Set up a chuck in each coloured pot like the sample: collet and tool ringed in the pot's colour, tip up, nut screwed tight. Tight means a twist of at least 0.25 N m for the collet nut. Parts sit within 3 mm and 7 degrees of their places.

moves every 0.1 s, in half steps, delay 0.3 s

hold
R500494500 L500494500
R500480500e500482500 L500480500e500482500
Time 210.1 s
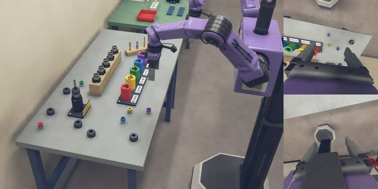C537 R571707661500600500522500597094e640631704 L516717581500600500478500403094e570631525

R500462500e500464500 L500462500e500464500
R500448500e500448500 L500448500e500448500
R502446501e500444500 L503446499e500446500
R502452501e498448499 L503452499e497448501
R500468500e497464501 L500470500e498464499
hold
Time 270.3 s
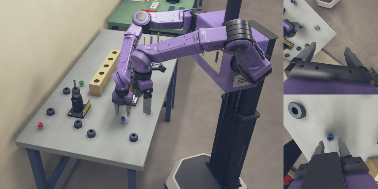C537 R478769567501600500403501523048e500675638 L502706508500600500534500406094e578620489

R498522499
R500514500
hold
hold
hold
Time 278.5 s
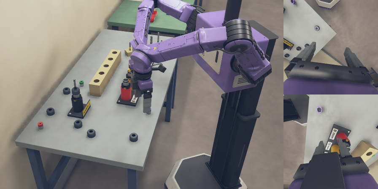C537 R498748605500600501404500471047e513659680 L502706508500600500534500406094e578620489

R547580456e474542435
R532572478e484540455
R517548493e493530483
R507526498e497514497
hold
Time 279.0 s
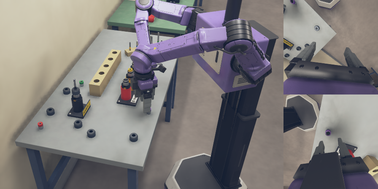C537 R510762587500600501404500471047e503663658 L502706508500600500534500406094e578620489

hold
hold
R499518497500500500497
R499536496500500500494
R499544496
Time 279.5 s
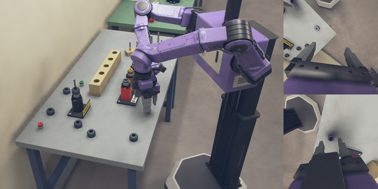C537 R512769586500600500404500471047e502667655 L502705508500600500534500406094e578620489

R501538498
R500524500
R502514501
hold
R500502500500500500503
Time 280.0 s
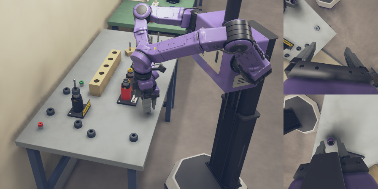C537 R512775585500600500404500471041e501670652 L502706508500600500534500406094e578620489

hold
R500500500500500500460
R500500500500500500460
R500500500500500500476
hold
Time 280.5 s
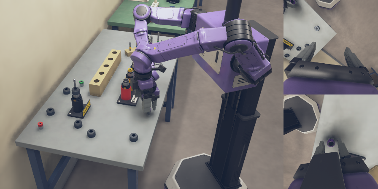C537 R512777586500600500404500471040e501671652 L502706508500600500534500406094e578620489

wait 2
R500466500e503486518
R496432499
R479398500
R461388505
R448390526e524446564
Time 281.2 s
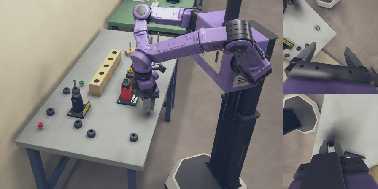C537 R512774586500600500404500471024e501671652 L502706508500600500534500406094e578620489

R444398552
R445414584
R445426602
R451442617e568500619
R456452622e577518618
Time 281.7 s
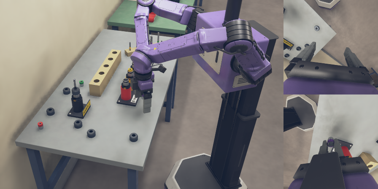C537 R503752590500600499404499471024e505659663 L502706508500600500534500406094e578620489

R461462626
R466470632
R473476634
R481480636
R487482638
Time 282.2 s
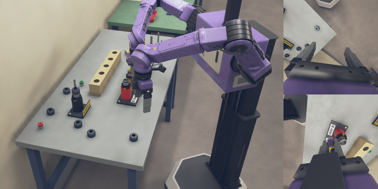C537 R493740615500600499404499471024e520660689 L502706508500600500534500406094e578620489

R492486640
R499488640
R505490640e610580530
R511492640
R518496639
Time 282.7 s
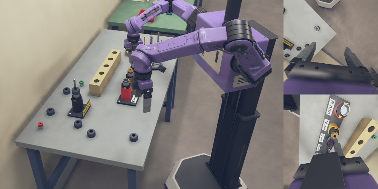C537 R489736644499600499404499471024e543674707 L502705508500600500534500406094e578620489

R523498641
R528500640
R530504639
R533508638e569540486
R533516636e560540483
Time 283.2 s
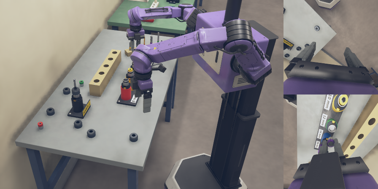C537 R492734673499600499404499471024e565690711 L502706508500600500534500406094e578620489

R531522629e548538481
R529530603e535536481
R523534574
R515526540
R509516519
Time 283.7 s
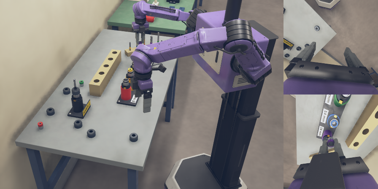C537 R499737702500600499404499471024e580699708 L502705508500600500534500406094e578620489

R503504505
hold
hold
R502516501
R503534503
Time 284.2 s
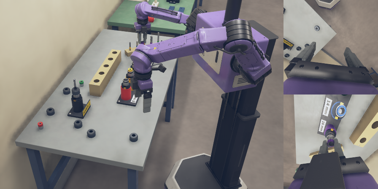C537 R501741709500600500404500471024e584703705 L502706508500600500534500406094e578620489

R504546501
R504544501
R502528501
hold
hold
hold
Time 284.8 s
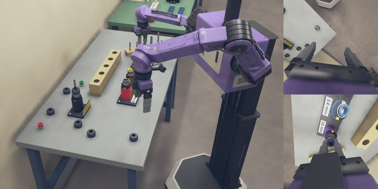C537 R502748709500600500404500471024e585706704 L502706508500600500534500406094e578620489

R499504502501500498516
hold
R500502500
Re499508496
hold
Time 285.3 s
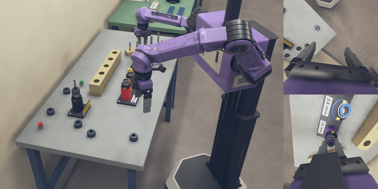C537 R502749709500600500404500471040e585707703 L502706508500600500534500406094e578620489

hold
R499496497 L503498497500502500500
R495476490500498500500 L519492481500516500500
R489452474500492500500 L540484460500536500500
R481442433500480500500 L564484436500564500500
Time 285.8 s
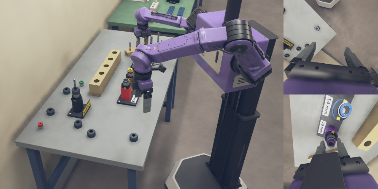C537 R502749709500600500404500471040e584707703 L502705508500600500534500406094e578620489

R474450394500470500500e464466520 L579492420500590500500e586530409
R470468361500460500500e450472518 L582502417500606500500e591548402
R469482350498454499500e439476515 L577510419501612498500e588562406
R468492346498448499500e427472513 L571512426501614498500
R472500347498444499504 L567512431499614497500
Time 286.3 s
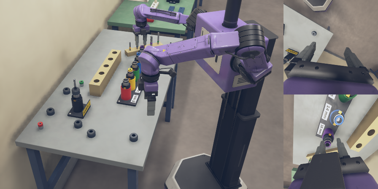C537 R499742701500600500407500462040e581702706 L511703500499600500503500400094e588621480

R476502346497440501500 L567512433498614499500
R479504345497438501500 L569516433498612499500
R484506342497436501500 L569518433498612499500e579592453
R488508343497434501505 L567520431498614499500
R491510345497434501500 L568522429498614499500
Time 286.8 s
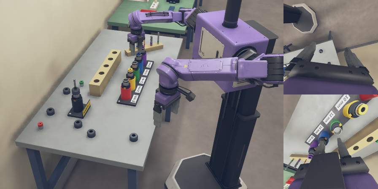C537 R493740668501600501428501431044e565695709 L527705484500600501428500431094e607635462

R495510348497432501505 L570526428499614497500
R497514346497432501500e359348386 L575532425499612497500
R502516344497430501505e375398369 L575538425501606498500
R505518340496430501500e391442364 L564542434500588500500e558612509
R508520339496430501504e405466360 L548542452499566497500
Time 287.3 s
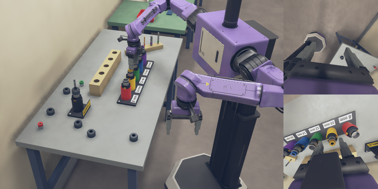C537 R490741635500600501468501405054e535665702 L541709469499600500400499507094e624657454

R509522342496430501500e418490358 L529530473499538497500
R508526344496432501500e432506362
R508528344496432501500e443522359 L503502497
R508530344496434501500e455532361 L501500498498500499500
R508534344497436501500e466542360
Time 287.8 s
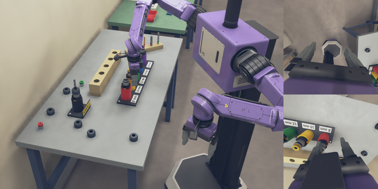C537 R491746602500600501519501402063e511650672 L553718457500600501422499563094e636678455

R506536345497440501504e478550361
R502542346497444501500e490560363
R500548349496446501500e501570366
R498558357496450501497e513580370
R496566369496456501500e524582382
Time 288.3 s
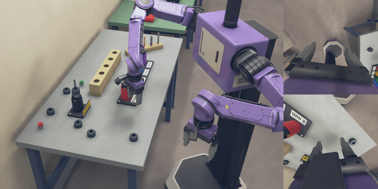C537 R493752570500600501562501422066e502657642 L554718456500600500424500565094e636678455

R497566401497466501500e528576408
R497560434497476501500
R497540470497486503500
R495522488
hold
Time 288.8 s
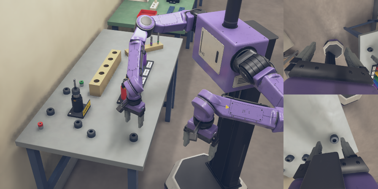C537 R493765541501600501585499448064e504673615 L554718456500600500424500564094e636679455

R496500499
L500500500
R498500499500500500500
hold
hold
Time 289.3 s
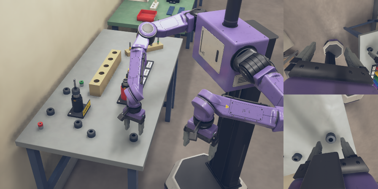C537 R493770537500600500588500453064e506678611 L554718456500600500424500564094e636678455

R499500502
R500504500500500500496
R499524497
R498548493500500500494
R497558495
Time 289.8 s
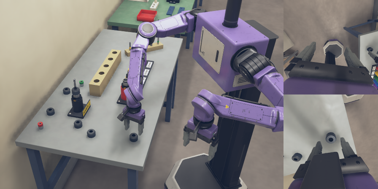C537 R493770537500600500588500453064e506678611 L554718456500600500424500564094e636678455

R499554496
R499534497
R500520500
hold
hold
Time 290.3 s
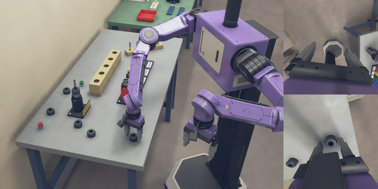C537 R493779536500600500588500453057e509683608 L554718456500600500424500564094e636678455

hold
R500500500500500500460
R500500500500500500460
R500500500500500500460
R500500500500500500490
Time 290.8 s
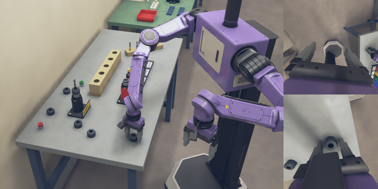C537 R493781536500600500588500453057e509685607 L554718456500600500424500564094e636678455

R500500500500500500490
R500500500500500500490
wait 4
R500468500
R498436506e481460519
R496408532e467434553
R496406568e460424582
R494412601e461424607
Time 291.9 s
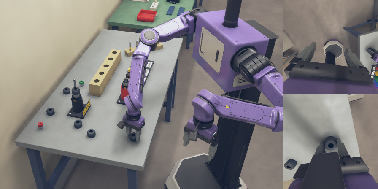C537 R493779536500600500588500453042e509685607 L554718456500600500424500564094e636678455

R491424617
R493436625
R492442629
R491448631
R490452633e510464631
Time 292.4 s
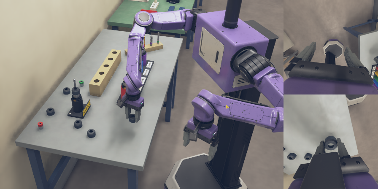C537 R491761552499600499588500453042e502670624 L554718456500600500424500564094e636678455

R492456634e520474632
R492460636e530482633
R492462636e541486632
R490462635e552492631
R492464636e562504630
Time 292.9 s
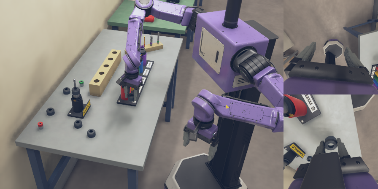C537 R489750580500600499588500453042e502659652 L554718456500600500424500564094e636678455

R491466637e572514625
R491470637
R491472639
R491476637
R490480633
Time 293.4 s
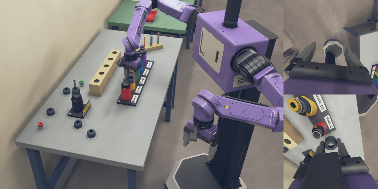C537 R487743608500600499588500453042e513659680 L554718456500600500424500564094e636678455

R492488613
R496498589
R498502554
hold
R498500508
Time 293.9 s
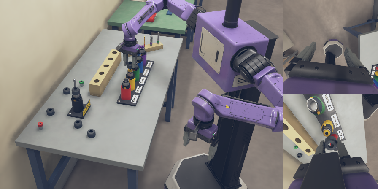C537 R485738636500600499588500453042e533667701 L554718456500600500424500564094e636678455

hold
hold
hold
R501518498
R502536494
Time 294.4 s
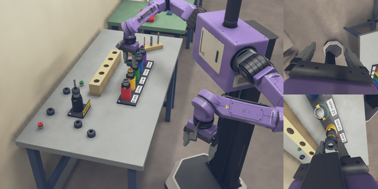C537 R485739641500600500588500453042e538671704 L554718456500600500424500564094e636678455

R502548494
R501546496
R500538500
R502532501
R502520501
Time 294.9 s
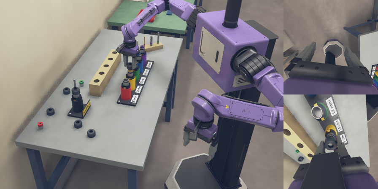C537 R485745640500600500588500453042e537670703 L554718456500600500424500564094e636678455

hold
R499504502
hold
hold
R499504502500548500500
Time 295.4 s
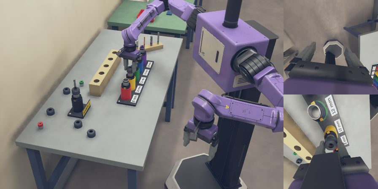C537 R485749640500600500588500453041e535670703 L554718456500600500424500564094e636678455

R499504504500596500500
R499504504500636500500
R499504504500646500500
R499504504500648500500
R499504504500650500500
R501504504500650500500
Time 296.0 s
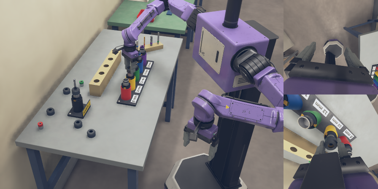C537 R485749640500600500552500415041e535670703 L554718456500600500424500564094e636678455

R501504504500650500500
R501504504500650500500e503504503
R501504504500648500500
R501504503500648500500
R501504503500648500500
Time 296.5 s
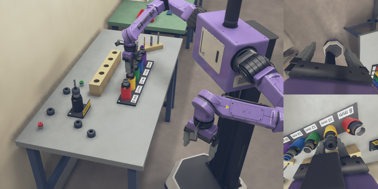C537 R485749640500600500448500414041e535670703 L554718456500600500424500564094e636678455

R501504503498650499500
R501504503498650499500
R502504501498650499500
R502504501500650500500
R502504501500650500500e497504501
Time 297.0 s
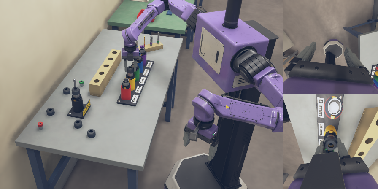C537 R485750640500600500400500506041e536670703 L554718456500600500424500564094e636678455

R502504501500648500500
R500504500500648500500
R500504500498648499500
R500504500498650499500
R500504500498650499500
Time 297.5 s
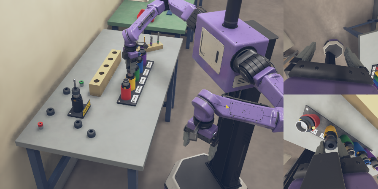C537 R486750640499600500460500592041e536670703 L554718456500600500424500564094e636678455

R500504500498650499500
R497504501498650499500
R497504501498648499500
R497504501500640500500
R497504501500600500500
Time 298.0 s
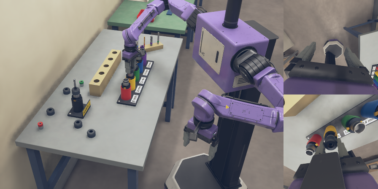C537 R486750640499600500563500578041e535669703 L554718456500600500424500564094e636678455

R499502502500554500500
hold
hold
hold
R499500502
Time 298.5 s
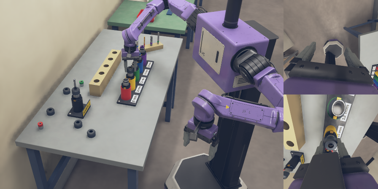C537 R485750640500600500599500513041e535668702 L554718456500600500424500564094e636678455

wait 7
R500500500500500500514
R500500500500500500509
hold
hold
hold
R500500500500472500500
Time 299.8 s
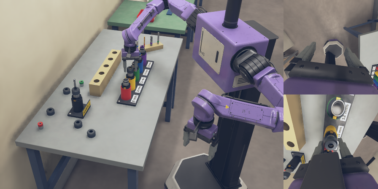C537 R485750640500600500599500512050e535668702 L554718456500600500424500564094e636678455

R499502502500426500500
R499502502500384500500
R499502502500362500500
R500500500500356500500
R502500501500356500500
R502500501500356500500
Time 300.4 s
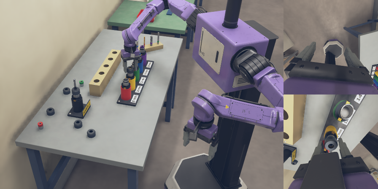C537 R485750640500600500590500544050e535668702 L554718456500600500424500564094e636678455

R502500501500356500500
R499500502502354501500
R499500502502356501500
R500500500502356501500
R500498500500356500500
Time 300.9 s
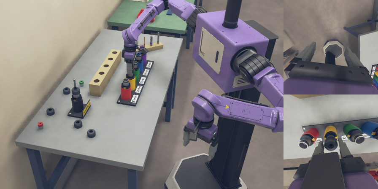C537 R485750640500600499505501600050e535669702 L554718456500600500424500564094e636678455

R500498500500356500500e501508503
R499498502500356500500
R500500500500356500500
R500500500500356500500
R500500500500356500500
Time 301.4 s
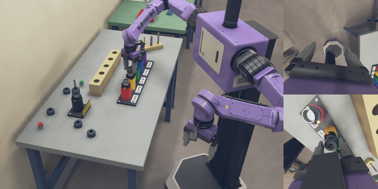C537 R485750640500600500415500552050e535669703 L554718456500600500424500564094e636678455

R500500500500356500500
R500498500500356500500
R500498500500356500500
R500498500499382502500
R500500500499422502460
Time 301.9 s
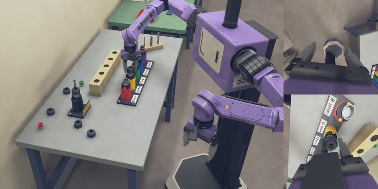C537 R485750640500600500413500451050e535670703 L554718456500600500424500564094e636679455

R500500500500462500460
R500500500500486500460
R499500502500496500490
R499500502500500500490
R499500502500530500490
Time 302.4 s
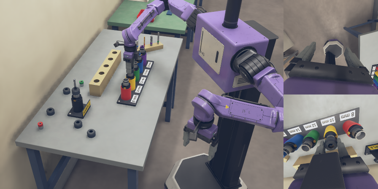C537 R485750640500600500472500404041e535670703 L554718456500600500424500564094e636679455

R499500502500578500500
R499500502500620500500
R500500500500640500500
R500500500500644500500
R500500500500646500500e499504502
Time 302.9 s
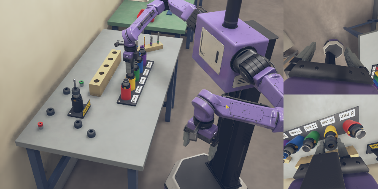C537 R485750640500600500459500409042e535670703 L554718456500600500424500564094e636679455

R500500500500646500500
R500500500500646500500
R499500502500646500500
R499500502500646500500
R499500502500646500500
